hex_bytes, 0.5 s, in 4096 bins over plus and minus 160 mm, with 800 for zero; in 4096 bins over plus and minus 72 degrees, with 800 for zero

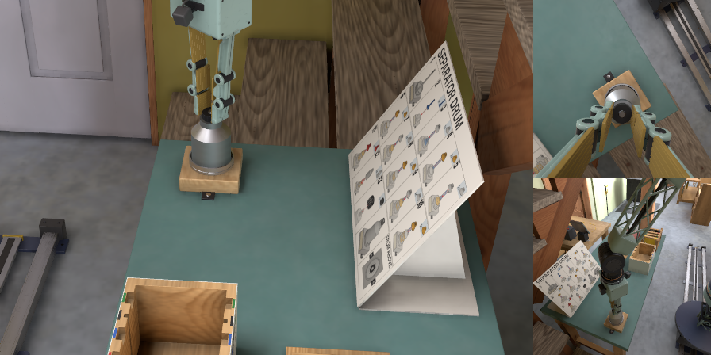R -73 812 1308, 0 100 0, -73 0 68, 30. Camera 971, 2 60 80, 100 -3 0

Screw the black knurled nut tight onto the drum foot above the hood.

7FE8068037FF801804C05
